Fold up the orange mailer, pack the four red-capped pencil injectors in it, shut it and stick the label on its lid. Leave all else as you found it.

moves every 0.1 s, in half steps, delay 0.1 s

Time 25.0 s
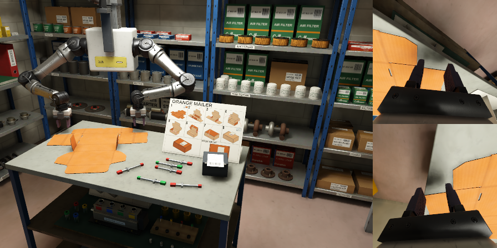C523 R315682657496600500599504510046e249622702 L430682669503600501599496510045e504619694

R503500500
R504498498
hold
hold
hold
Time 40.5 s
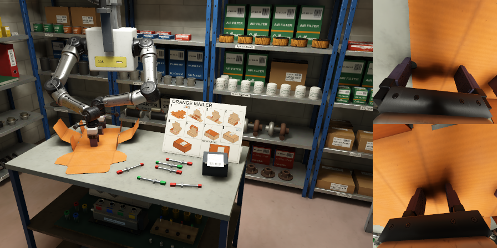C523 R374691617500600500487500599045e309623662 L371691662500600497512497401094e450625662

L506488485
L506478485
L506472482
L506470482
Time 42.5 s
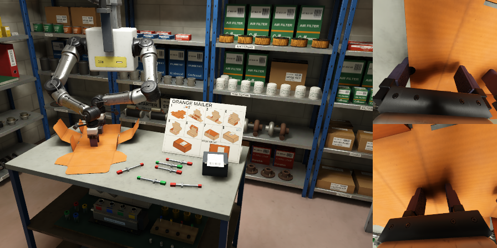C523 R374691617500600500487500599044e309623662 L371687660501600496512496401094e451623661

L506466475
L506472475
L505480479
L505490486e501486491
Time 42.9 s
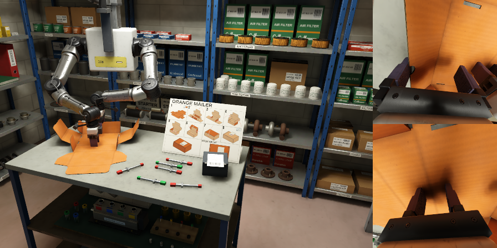C523 R374691617500600500487500599044e309623662 L372680655501600496512496401094e452619659

hold
L502500497
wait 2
L504502498498498499460
L504502498498498499460
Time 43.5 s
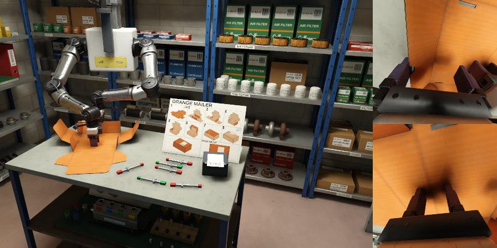C523 R374691617500600500487500599044e309623662 L372679654501600496512496401094e452617658

L502502497498500499460
hold
hold
L504502495497498500460
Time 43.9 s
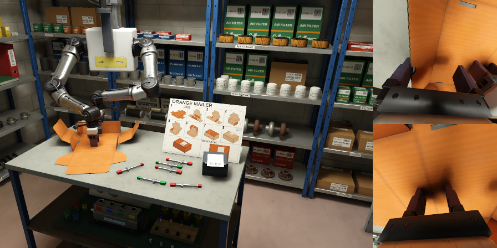C523 R374691617500600500487500599044e309623662 L372679654501600496512496401079e452617658

L505504496497498500460
L504504498498500499460
L503502500500500500460
L503502500500500500460
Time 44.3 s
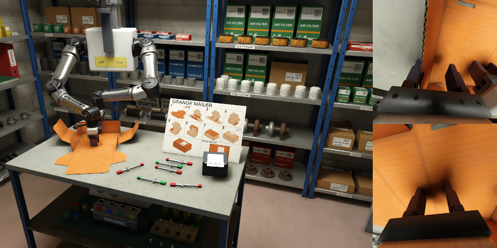C523 R374691617500600500487500599044e309623662 L372679654501600495512495401047e452617658

L503502502500500500460
L503502502498500499466
hold
hold
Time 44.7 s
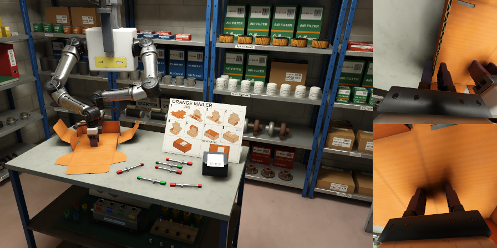C523 R374691617500600500487500599044e309623662 L372679654500600495512495401011e453617658

hold
hold
R499484509500500500540
R499444509500500500540
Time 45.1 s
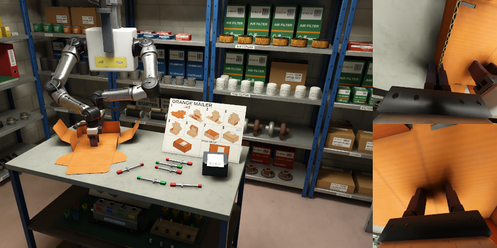C523 R374690618500600500487500599046e308623662 L372679654501600495512495401003e452618658

R494416498500500500540
R482416487500500500540
R467436478500498500536 L501502498503498500500
R450456471
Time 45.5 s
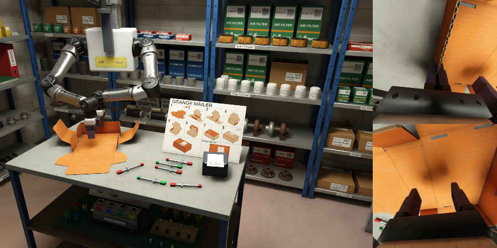C523 R372675617500600500487500599071e304618660 L373679654501600494512494401003e453617658

R435474460
R425484453
R418492450e460476500
R421496452
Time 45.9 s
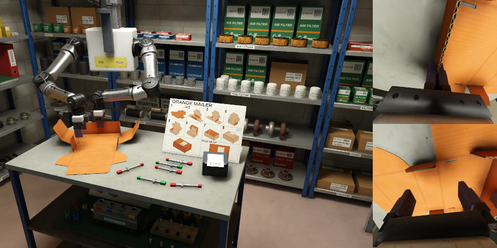C523 R357670608500600500487500599094e295613659 L373679654501600495513495401003e453617658

R448498469
hold
hold
hold
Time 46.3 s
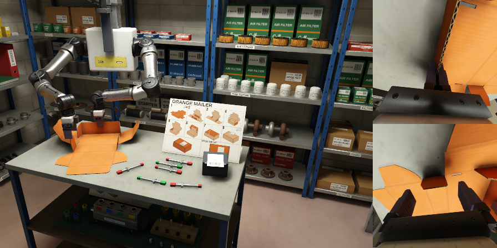C523 R348669603500600500487500599094e291610659 L373679654501600495513495401003e453617658

hold
hold
R504530498 L500504500
R506560495 L500508500
R506570499
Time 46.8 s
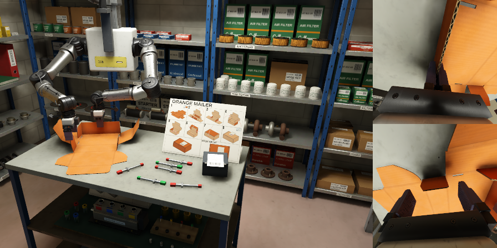C523 R349673602500600500487500599094e292611659 L373679654501600495513495401003e453617658

R501558498
R500534500
R499512502
R498506513
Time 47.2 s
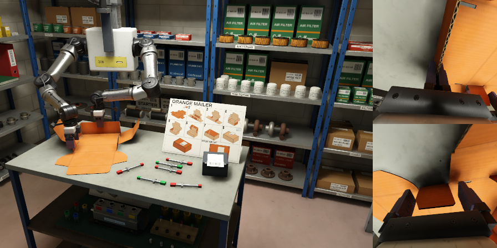C523 R350683602500600500487500599094e296616660 L373679654501600495513495401003e452617658

R494508525
R496500526
R497486520
R498476523
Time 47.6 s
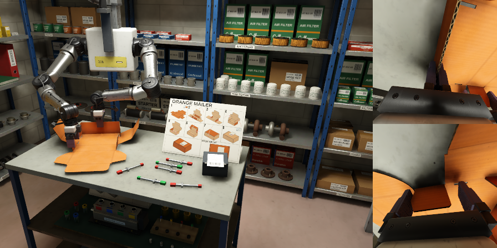C523 R349682606500600499487501599094e292617662 L373679654500600496512496401003e453617658

R496472529
R496470536
R496472542 L501508498
R495478548
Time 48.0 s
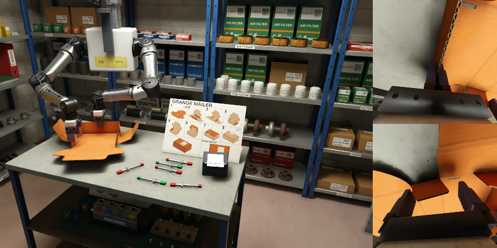C523 R348676610500600498487502599094e288616663 L373679654500600496511496401003e453617658

R494484552e469492509
R494490555
R494496552
R496504536
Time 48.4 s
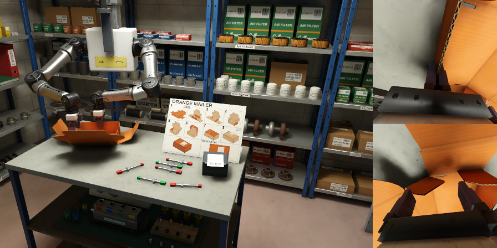C523 R348671619500600497487503599094e281614665 L373679654500600496511496401003e453617658

R497510520
hold
hold
R495508514507504500471
R491506518507508500500
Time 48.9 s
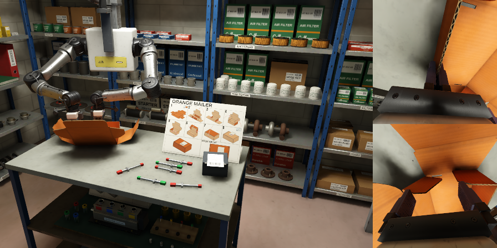C523 R347671621500600497487503599094e279614666 L373679654500600496511496401003e453617658

R491508523
R494510525
R495514534
R495518541
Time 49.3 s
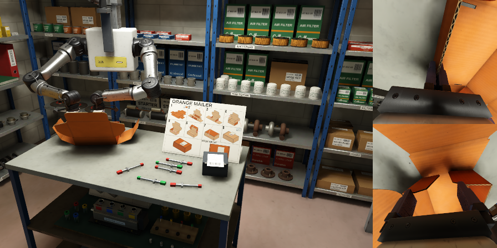C523 R346670624500600498490502599086e277614667 L373679654500600496511496401003e453617658

R495522544
R494522538
R497516525
R499516522
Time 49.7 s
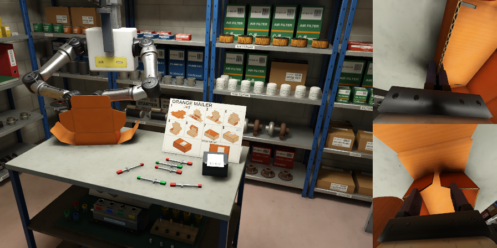C523 R345672630500600498490502600063e274616670 L373679654500600496511496401003e453617658

hold
R500516517504500501500
L500508497498494499540
L500506497498494499540
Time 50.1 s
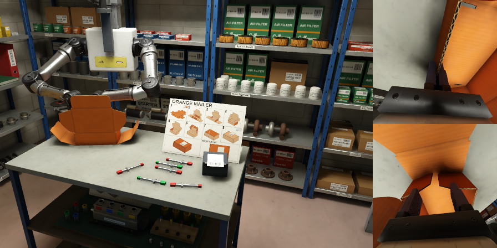C523 R345672631500600499490501600064e274616670 L373679654500600496510496401003e453617658

L500506497498494499540
L500504497500494500540
R499516512 L502494501500496500540
L505458504500498500540
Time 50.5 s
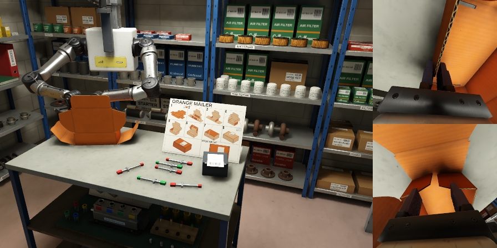C523 R345672632500600500490500600064e274616670 L372680653500600495512495401022e453617658

L514424501500496500540
L541422495500482500537
L570442492500466500500
L593458489503456500500
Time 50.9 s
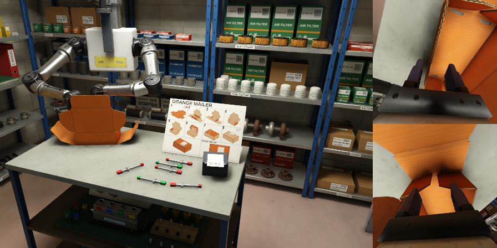C523 R345672632500600500490500600065e274616670 L376667653501600495518495402054e457612656

L599464486503454500500e595474525
L602470486502454501500e594472531
L604472487502454501500e593472539
L605476488502452501500
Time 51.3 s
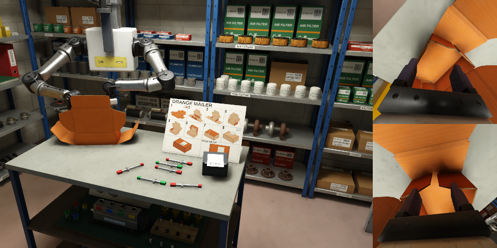C523 R345672632500600500490500600065e274616670 L397659649501600496548496413073e477607661

L605482488502454501500
L605492488501454498500
L607496489501454498500
L606504491500454500500
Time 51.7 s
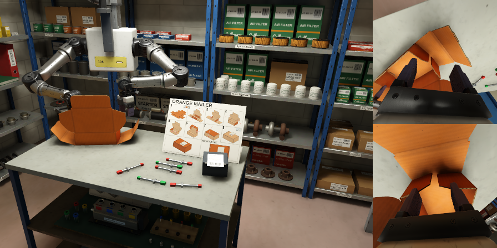C523 R345672632500600500490500600065e274616670 L419655646502600497575497434073e496602672

L602510493500454500500
L589524493501454498500
L574538494501454498500e533490539
L554560497500454500500e516510529
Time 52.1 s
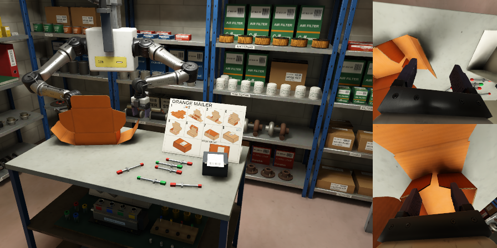C523 R345672632500600500490500600065e274616670 L440657643503600498593497463073e509599685

L536578499500454500500e503526520
L515596503501454498500e490540507
L505598504501458498500
L499564504500474500500
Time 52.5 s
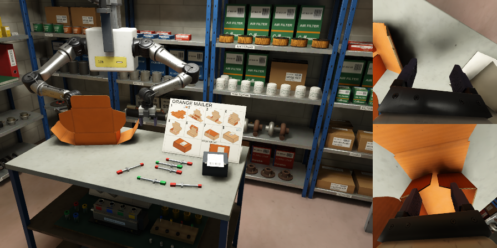C523 R345672632500600500490500600065e274616670 L448672642503600500600497497073e510603689

L501524506500490500500
hold
hold
hold
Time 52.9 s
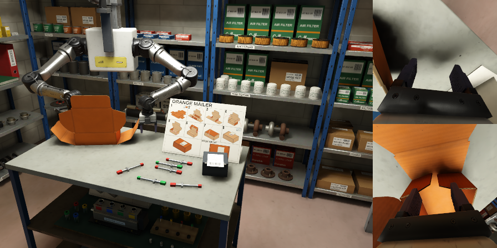C523 R345672632500600500490500600065e274616670 L448680642503600501600496509073e508607689

hold
L501500506
hold
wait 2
L490488500
